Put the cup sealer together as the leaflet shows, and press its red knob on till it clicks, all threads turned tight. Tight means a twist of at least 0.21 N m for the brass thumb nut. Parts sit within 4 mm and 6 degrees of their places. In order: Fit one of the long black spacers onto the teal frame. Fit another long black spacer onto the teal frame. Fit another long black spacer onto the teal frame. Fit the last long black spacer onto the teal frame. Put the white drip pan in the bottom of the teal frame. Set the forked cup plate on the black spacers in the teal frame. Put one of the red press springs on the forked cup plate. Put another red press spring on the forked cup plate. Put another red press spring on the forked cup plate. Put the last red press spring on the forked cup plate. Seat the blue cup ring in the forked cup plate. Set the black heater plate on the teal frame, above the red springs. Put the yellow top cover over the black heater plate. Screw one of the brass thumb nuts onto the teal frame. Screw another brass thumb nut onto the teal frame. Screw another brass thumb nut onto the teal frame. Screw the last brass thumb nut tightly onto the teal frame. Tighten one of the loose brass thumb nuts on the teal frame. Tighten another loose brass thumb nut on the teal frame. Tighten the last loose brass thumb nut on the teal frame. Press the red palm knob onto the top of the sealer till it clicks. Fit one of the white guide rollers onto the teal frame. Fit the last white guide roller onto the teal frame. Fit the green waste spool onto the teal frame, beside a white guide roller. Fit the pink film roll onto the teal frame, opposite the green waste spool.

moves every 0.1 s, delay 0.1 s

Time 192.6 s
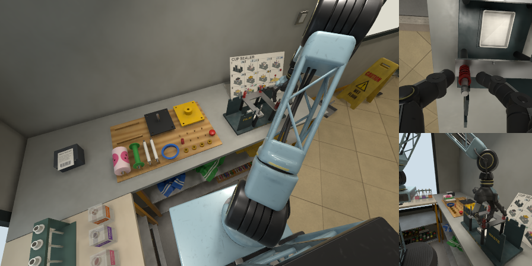C553 R617674444499600503460497592033t500471676i530625657m500527678r470624657e574538359 E481553

R499485499
R499488499
R500493500
hold
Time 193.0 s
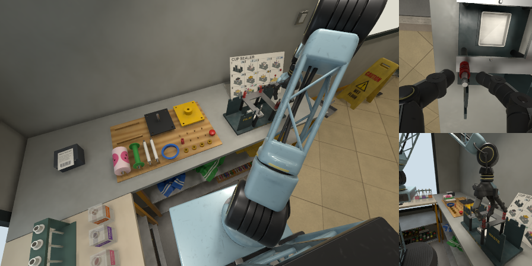C553 R617669444499600503460497592033t500471676i530625657m500527678r470624657e573535357 E481553

hold
hold
R500493500
R499484500
R498470499
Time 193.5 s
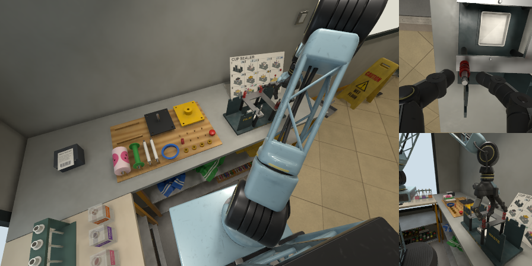C553 R617667443499600503460497592033t500471676i530625657m500527678r470624657e572534356 E481553

R494460498
R486458496500501500500
R475465492499502500500
R462481488499503500500
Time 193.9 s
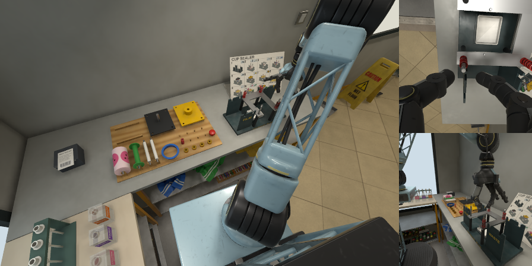C553 R613652442499600503461497592033t500471676i530625657m500527678r470624657e567527349 E481553

R453496485499504500500
R448507484499504500500
R446513483499504500500
R446516483500504500500
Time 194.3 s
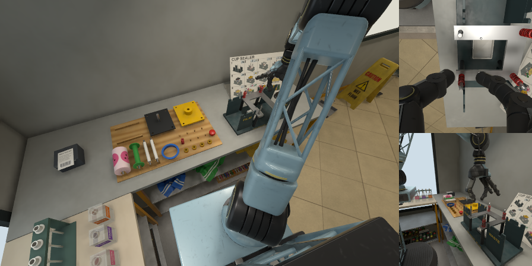C553 R594651436499600502466498594033t500471676i530625657m500527678r470624657e556520344 E481553

R446516483500504500500
R447516483499504501500
R447516483499504501500
R447516483499504500500
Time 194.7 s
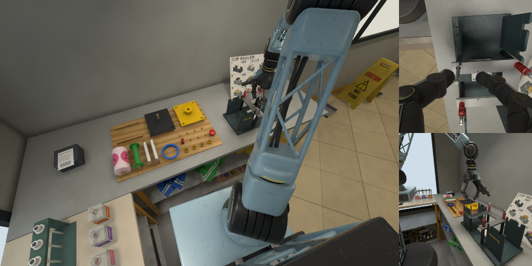C553 R572658429499600502472498596033t500471676i530625657m500527678r470624657e547517340 E481553

R446515483500504500500
R446516483500505500500
R447516483499505501500
R447516483499504501500
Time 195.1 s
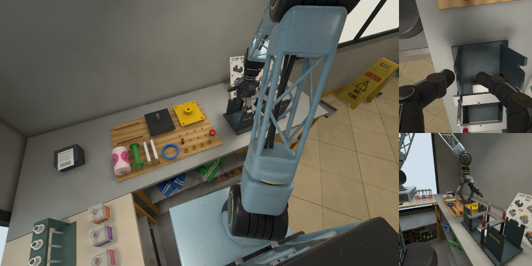C553 R550664422500600502478498598033t500471676i530625657m500527678r470624657e538515339 E481553

R446516483500504500500
R446516483500504500500
R446516483500504500500
R447516483499504500500
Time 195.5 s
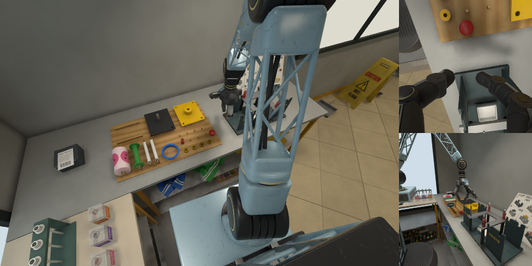C553 R528671416500600501484499599033t500471676i530625657m500527678r470624657e528515339 E481553

R447516483499504500500
R447516483500504501500
R447516483500504501500
R447516483500504500500
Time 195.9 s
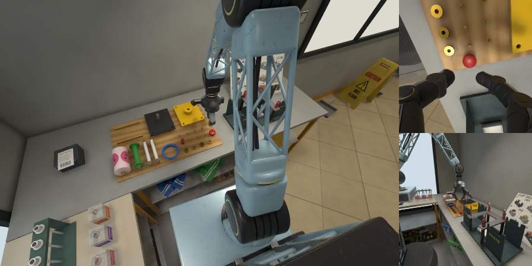C553 R506678408500600501490499600033t500471676i530625657m500527678r470624657e517517340 E481553

R447516484500504500500
R447516483500504500500
R449516484500504501500
R455517486500503501500
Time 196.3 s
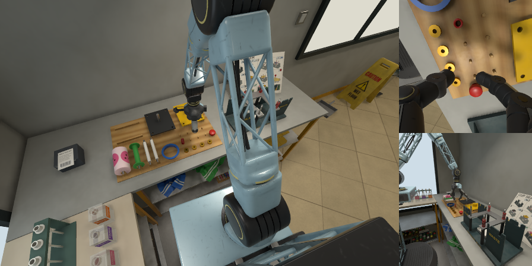C553 R483684402500600500496500600033t500471676i530625657m500527678r470624657e504521341 E481553

R464519488500502500500
R477523492500502500500
R489526496
R497523499
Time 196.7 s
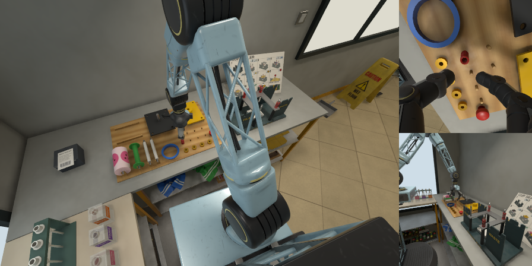C553 R470693398501600500500500600033t500471676i530625657m500527678r470624657e494526345 E481553

R500514500
R500506499
hold
hold
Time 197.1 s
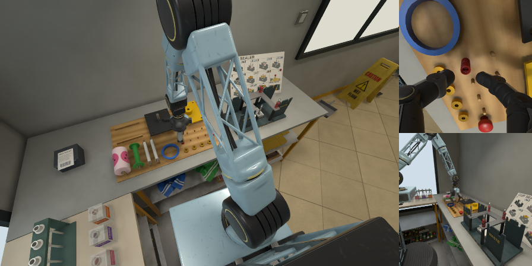C553 R470699397500600500500500600033t500471676i530625657m500527678r470624657e493528347 E481553

hold
R500505500
R501511500
R501518500
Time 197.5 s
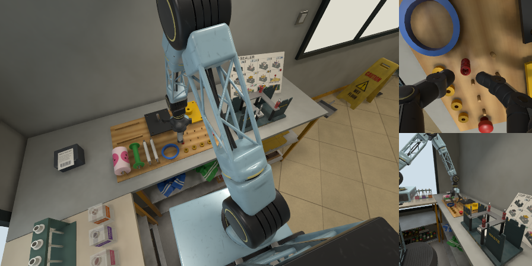C553 R470701397500600500500500600033t500471676i530625657m500527678r470624657e493530348 E481553

R500521500
R500517500
R500511499
R500505500
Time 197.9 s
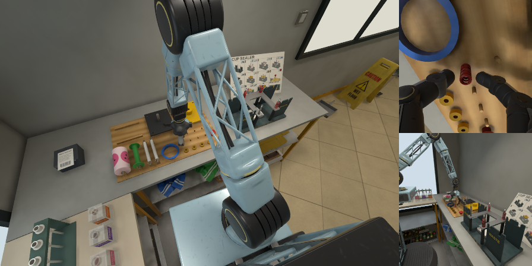C553 R470708397500600500500500600033t500471676i530625657m500527678r470624657e491534353 E481553

hold
hold
Rt500501500m500498500
Rt500504500m500495500
hold
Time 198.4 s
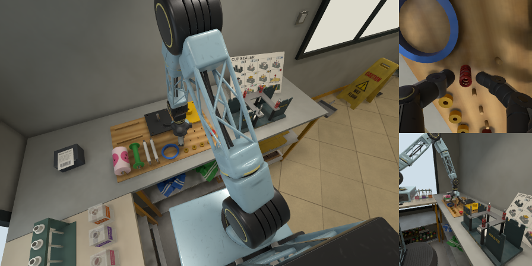C553 R470708397500600500500500600031t500471676i530625657m500526678r470624657e490534353 E481553

Rt500504500m500495500
Rt500504500m500495500
Rt500504500m500495500
Rt500504500m500495500
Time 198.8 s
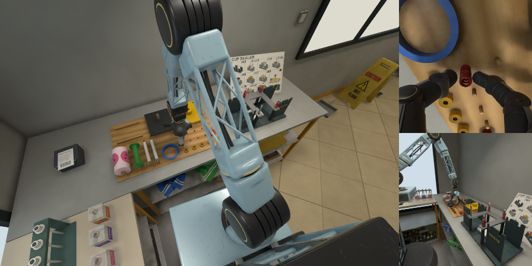C553 R470708397500600500500500600020t500476675i530625657m500520678r470624657e490534353 E481553

Rt500504500m500495500
Rt500501500m500499500
Rt500504499i500499501m500493497r500498501
Rt500508497i500495504m500485494r500493506
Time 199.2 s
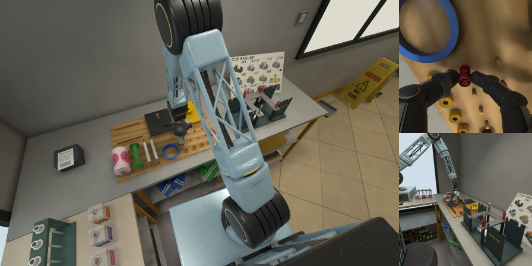C553 R470708397500600500500500600016t500478676i530625657m500518679r470624657e490534353 E481553

Rt500512495i500491507m500479491r500492506
Rt500512495i500492506m500481491r500492506
Rt500513495i500492506m500480491r500492506
Ri500492505r500492505
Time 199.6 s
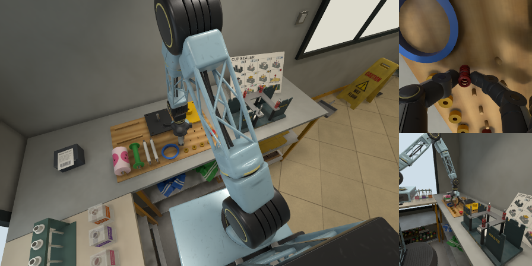C553 R470708397500600500500500600013t500479675i530616664m500516678r470615664e490535353 E481553

Ri500492505r500492505
Ri500492505r500492505
R500498500i500492505r500492505
R500493500i500492505r500492504
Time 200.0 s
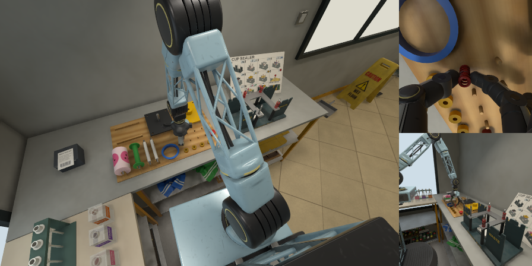C553 R470708397500600500500500600013t500479675i530606670m500516678r470606670e490534353 E481553

R500485500i500491504r500491504
R501474500
R504465501i500495502m500481492r500496503
R515465504500498500500
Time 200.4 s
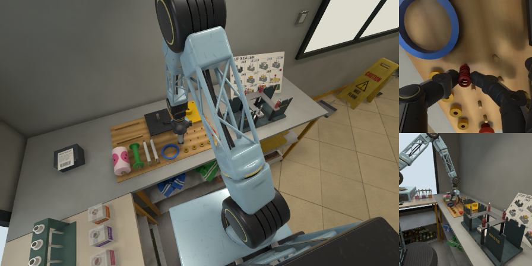C553 R470701397500600500500500600013t500479675i530596675m500515678r470596675e494528347 E481553

R528470508499497500500
R540475512499496500500
R546476514500496500500
R549476514500495500500
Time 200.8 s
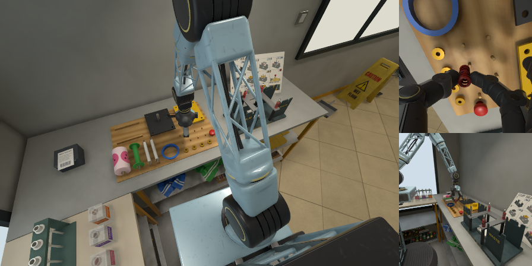C553 R483688401500600500495500600013t500479675i530595676m500515678r470595677e506521342 E481553

R551477514500495499500
R551477515499495499500
R550477515500495499500
R550477515500495499500
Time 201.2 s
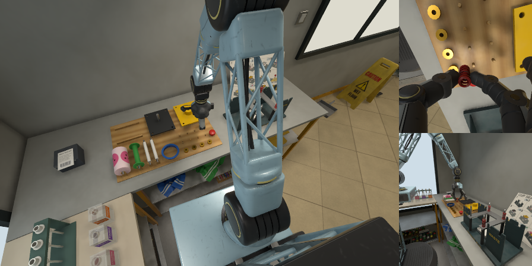C553 R503679407500600500488500599013t500479675i530595676m500515678r470595677e519516339 E481553

R550477515500495499500
R550477515500495499500
R551477515500495500500
R550477515500496500500
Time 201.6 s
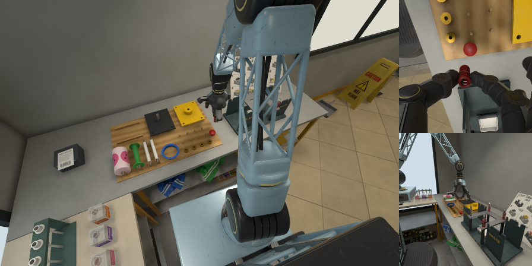C553 R524669413501600501480500598013t500479675i530595676m500515678r470595677e529514335 E481553

R550477515500496499500
R550477514500495499500
R550477514500495499500
R551477515500495499500
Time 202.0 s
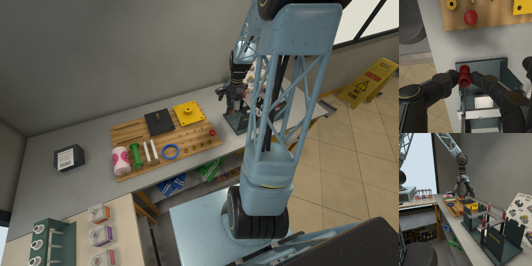C553 R545659419501600501474500597013t500479675i530595676m500515678r470595677e538512333 E481553

R550478515500495499500
R550477514500495499500
R550477514500495499500
R548478514500496499500
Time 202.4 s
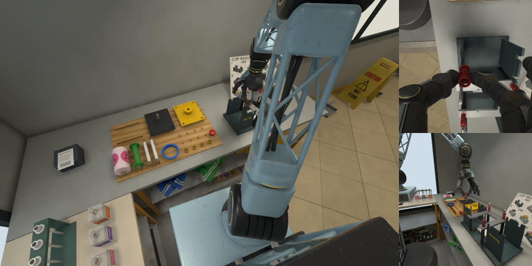C553 R566650424502600501467500594013t500479675i530595676m500515678r470595677e544513334 E481553

R544481513499496500500
R537486511500496500500
R530493509500497499500
R519505506
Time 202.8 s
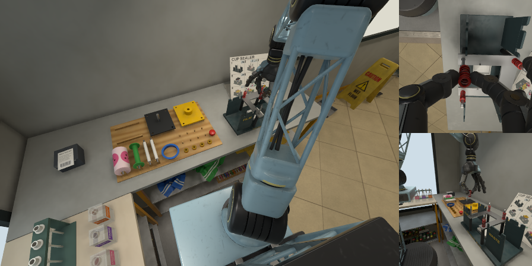C553 R583643430501600501461500592013t500479675i530595676m500515678r470595677e550515336 E481553

R511514503500499499500
R505517501
R502513500
hold
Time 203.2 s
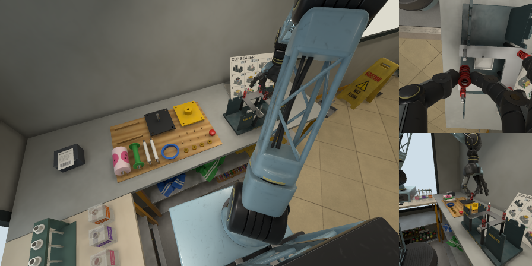C553 R587648431502600500460501592013t500479675i530595676m500515678r470595677e552517340 E481553

R499502500
hold
hold
R500501499
R500503499
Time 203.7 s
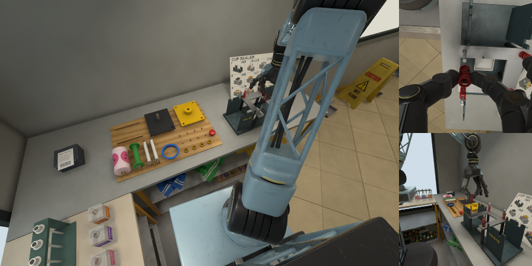C553 R587649431503600501460501592013t500479675i530595676m500515678r470595677e552517340 E481553

R499505499501500501500
R499506500
R500506499
R500506499
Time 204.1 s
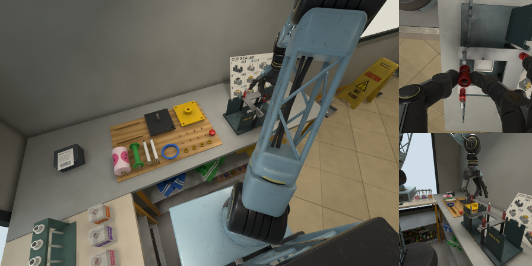C553 R587651431502600501460499592013t500479675i530595676m500515678r470595677e553518340 E481553

R499506499
R499506499
R499506500501500501500
R500506500
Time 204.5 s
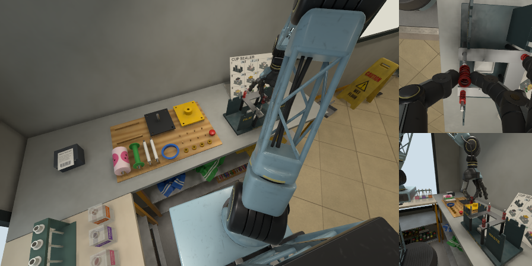C553 R587654430502600501460499592013t500479675i530595676m500515678r470595677e553518341 E481553

R500505499
R500504499
R499503500
R500503500
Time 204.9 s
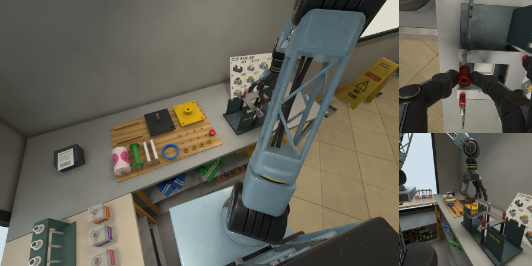C553 R587656430501600502460498592013t500479675i530595676m500515678r470595677e554519342 E481553

R500503500
R500503500
R500503500
R500503500
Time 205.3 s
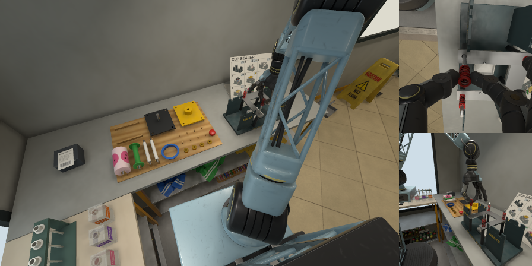C553 R587657430501600502460498592013t500479675i530595676m500515678r470595677e554519342 E481553

R500503500
R500503500
R500504500
R500505500
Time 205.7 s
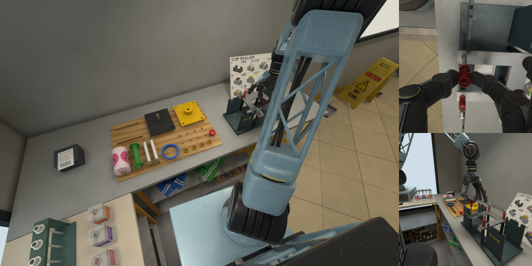C553 R587659430501600502460498592013t500479675i530595676m500515678r470595677e554520343 E481553

R500506500
R500506500
R499504500
R499502500
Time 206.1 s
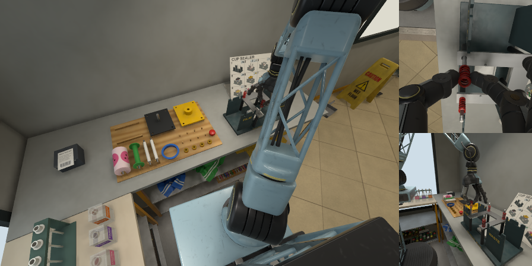C553 R587661430501600502460498592013t500479675i530595676m500515678r470595677e554520344 E481553

hold
hold
R500508500
R500516499
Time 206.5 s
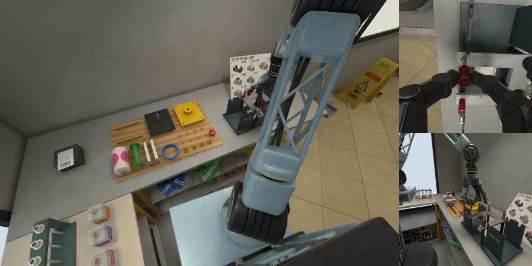C553 R587661430501600502460498592013t500480675i530595676m500515678r470595677e555521345 E481553

R500526499
R500530500
R500526499
R499517500
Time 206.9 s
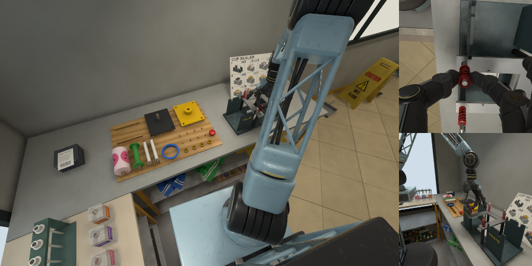C553 R587672430501600502460498592013t500480675i530595676m500515678r470595677e556525351 E481553

R499507499
R499502500
hold
hold
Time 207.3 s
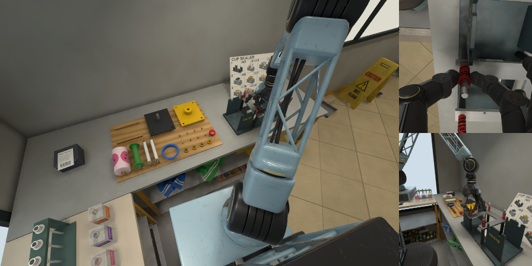C553 R587675430501600502460498592013t500479675i530595676m500516678r470595677e557526352 E481553

Rt500510497m500486495
Rt500503499m500495498
Rt500499500m500500499
Rm500501500
Rt500499500
Rt500499500m500501500
